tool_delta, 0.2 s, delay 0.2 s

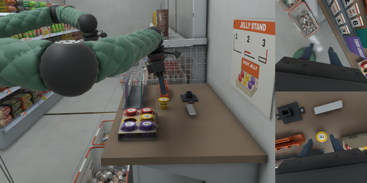R 89 290 960, 18 98 -1, -5 0 -100, 58. L -195 227 1155, 14 98 12, 67 0 -74, 50. Base. Camera 375, -2 29 96, 100 5 0

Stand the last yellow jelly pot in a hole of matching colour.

R499501504 L500500500 B500500500
